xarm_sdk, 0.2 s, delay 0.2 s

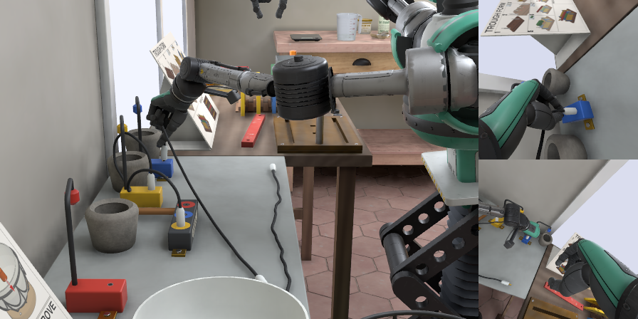R 414 -268 1217, 0 0 -100, 100 0 0, 15, tips 15 26 125, 15 69 126, 7 43 74, -10 40 66, -21 39 60. L 653 -158 931, 39 14 -91, -38 92 -2, 0, tips 11 -43 122, 17 -52 125, 7 -44 66, -10 -42 58, -21 -41 53. Base. Camera 321 1241 1343, 10 -95 -30, -99 -11 -1
right.set_servo_cartesian([414.2, -267.7, 1216.7, -179.9, 0.2, 90.3])
right.set_gripper_position(135)
right.move_thumb(15.1, 25.6, 124.6)
right.move_index(15.0, 68.6, 125.9)
right.move_middle(6.6, 43.1, 74.5)
right.move_ring(-9.7, 40.3, 66.1)
right.move_little(-21.3, 39.2, 59.7)
left.set_servo_cartesian([653.3, -157.9, 931.2, -178.7, 24.6, -156.9])
left.set_gripper_position(0)
left.move_thumb(10.9, -43.2, 122.4)
left.move_index(16.9, -51.9, 125.3)
left.move_middle(6.5, -44.2, 66.5)
left.move_ring(-9.8, -41.5, 58.4)
left.move_little(-21.2, -40.5, 52.9)
base.move(0.0, 0.0, 0.0)

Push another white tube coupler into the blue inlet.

right.set_servo_cartesian([414.1, -267.5, 1217.1, -179.9, 0.2, 90.3])
right.set_gripper_position(134)
right.move_thumb(15.1, 25.7, 124.6)
right.move_index(14.8, 68.4, 125.9)
right.move_middle(6.5, 43.2, 73.8)
right.move_ring(-9.8, 40.5, 65.5)
right.move_little(-21.5, 38.8, 59.9)
left.set_servo_cartesian([651.7, -156.4, 932.7, -179.9, 24.0, -157.5])
left.set_gripper_position(130)
left.move_thumb(15.7, -26.6, 124.6)
left.move_index(14.9, -66.6, 125.2)
left.move_middle(6.5, -43.9, 74.5)
left.move_ring(-9.8, -40.0, 65.0)
left.move_little(-21.3, -39.4, 58.5)
base.move(0.1, 0.0, 0.0)
